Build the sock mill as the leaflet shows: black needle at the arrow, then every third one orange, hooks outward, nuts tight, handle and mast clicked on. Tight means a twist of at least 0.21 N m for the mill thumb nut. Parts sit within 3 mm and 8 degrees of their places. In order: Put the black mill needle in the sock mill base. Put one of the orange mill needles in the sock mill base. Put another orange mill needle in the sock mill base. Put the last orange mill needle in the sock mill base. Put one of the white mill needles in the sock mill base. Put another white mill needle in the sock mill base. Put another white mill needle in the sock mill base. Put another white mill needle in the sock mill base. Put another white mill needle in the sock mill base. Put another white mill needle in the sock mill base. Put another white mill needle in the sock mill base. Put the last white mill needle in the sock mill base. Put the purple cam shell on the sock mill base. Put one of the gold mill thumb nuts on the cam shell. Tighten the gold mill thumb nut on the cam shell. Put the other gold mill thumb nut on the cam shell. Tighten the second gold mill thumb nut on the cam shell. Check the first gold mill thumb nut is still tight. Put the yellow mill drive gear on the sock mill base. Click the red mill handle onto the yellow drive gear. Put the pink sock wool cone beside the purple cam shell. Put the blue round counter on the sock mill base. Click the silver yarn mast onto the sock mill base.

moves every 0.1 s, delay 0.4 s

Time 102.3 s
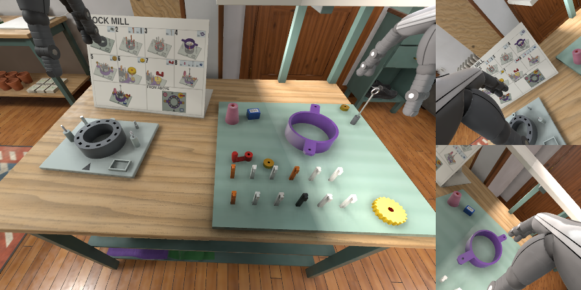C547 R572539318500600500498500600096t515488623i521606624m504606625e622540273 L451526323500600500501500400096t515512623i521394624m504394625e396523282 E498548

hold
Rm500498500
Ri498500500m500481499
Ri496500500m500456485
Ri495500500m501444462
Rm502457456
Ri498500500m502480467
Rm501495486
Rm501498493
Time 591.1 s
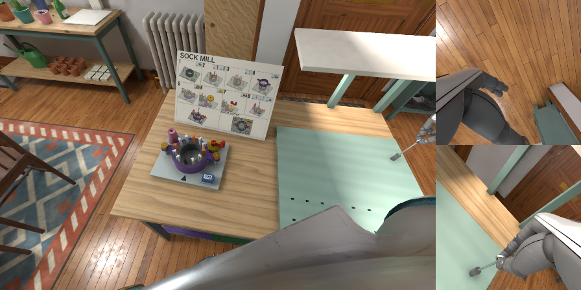C555 R673624349500600500502500600000t515539625i517552625m506544574e621562282 L439695127515524404518404478096t515512623i521394624m504394625e444589158 E479554

R500494500m500500497
R499484500i501495499m500500497
R495477499
R488476497
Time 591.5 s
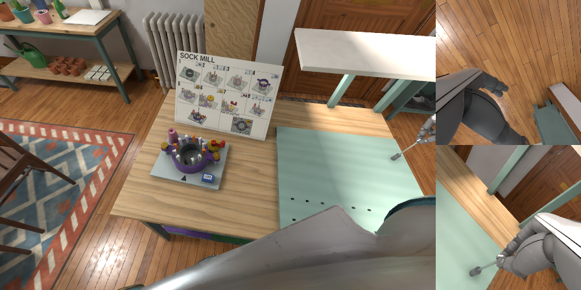C555 R673624349500600500502500600000t515541624i517551625m506544572e621562282 L439695127515524404518404478096t515512623i521394624m504394625e444589158 E479554

R476480493
R465484490i500497499m500500499
R457488487e499516458
R450490485500500501500
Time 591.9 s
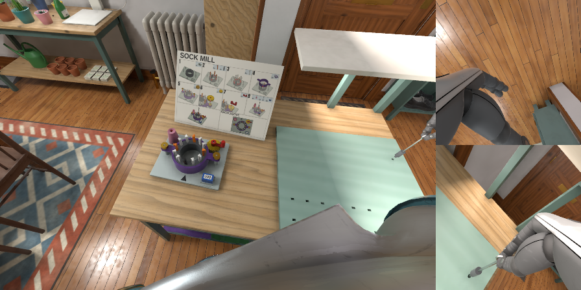C555 R672617349500600500502500600000t515540624i517550625m506544569e623562277 L439695127515524404518404478096t515512623i521394624m504394625e444589158 E479554

R444493484500501501500
R441495484500502501500
R440496485
R440497487500502501500
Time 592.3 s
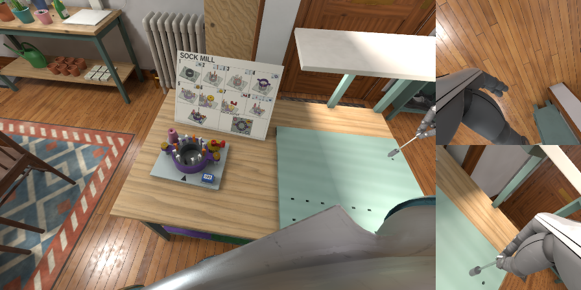C555 R656610344501600500502500600000t515540624i517550625m506544568e624568261 L439694127515524404518404478096t515512623i521394624m504394625e444589158 E479554

R440498490500502501500
R439498495499502501500
R439498499499503501500
R439498505500503501500
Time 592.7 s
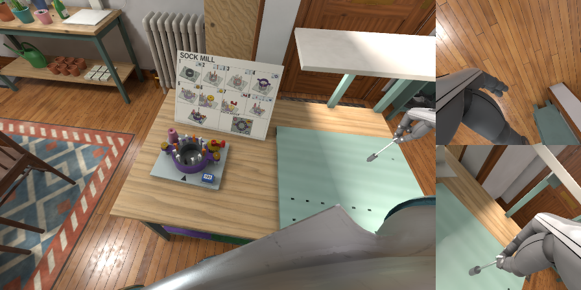C555 R631607337500600500505500600000t515540624i517550625m506544568e620575246 L439694127515524404518404478096t515512623i521394624m504394625e444588158 E479554

R440498509500503501500
R441497514500503501500
R443497518500503501500
R444497522500503501500
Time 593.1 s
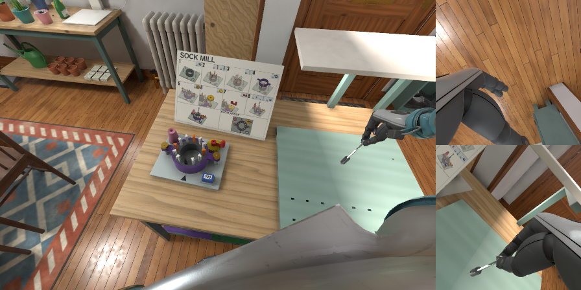C555 R605607335500600499509501600000t515540624i517550625m506544568e616579243 L439694127515524404518404478096t515512623i521394624m504394625e444588158 E479554

R445498525500503501500
R447498529500503501500e478504560
R448499531500504500500e466511557
R448498532500504500500e456513553
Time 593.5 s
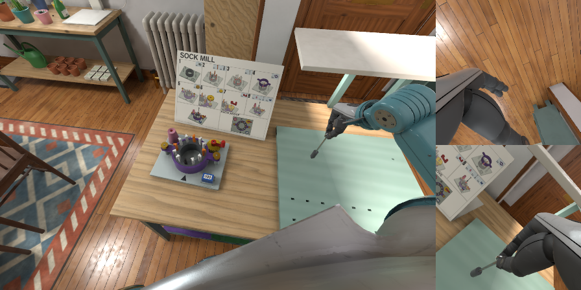C555 R580606341500600499514501599000t515540624i517550625m506544568e616582257 L439694127515524404518404478096t515512623i521394624m504394625e444589158 E479554

R448498533500503501500
R448497533501503501500
R447497531501504501500
R446497528501504500500
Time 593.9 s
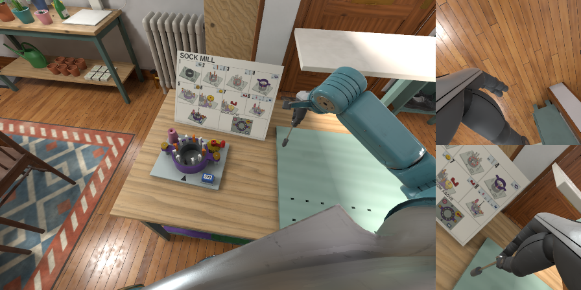C555 R558605354500600499520501598000t515540624i517550625m506544568e607584283 L439695127516524404518404479096t515512623i521394624m504394625e444589158 E479554

R445497525501504500500
R443496521501504501500
R442495517500503501500
R441495511500503501500
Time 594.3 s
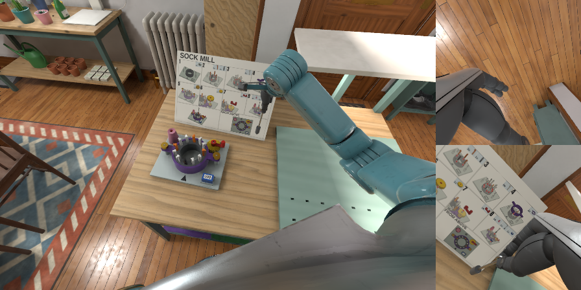C555 R535604367500600499526501597000t515540624i517550625m506544568e584587301 L439695127515524404518404479096t515512623i521394624m504394625e444589158 E479554

R440494504501503500500
R440495497501503500500
R441497492501502501500
R445505489501501501500e458488496
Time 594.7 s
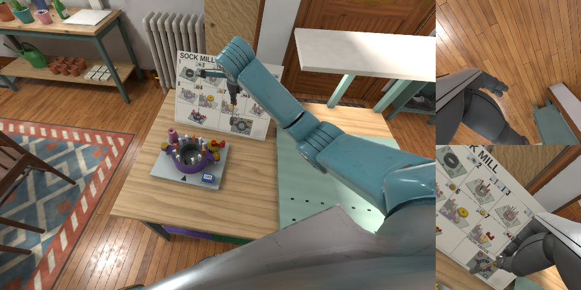C555 R511602376500600499531501595000t515540624i517550625m506544568e560584312 L439695127515524404518404479096t515512623i521394624m504394625e444589158 E479554

R453515490500501500500e466490494
R469526493e481495495
R484532497500500501500e494502496
R496531499e500507495
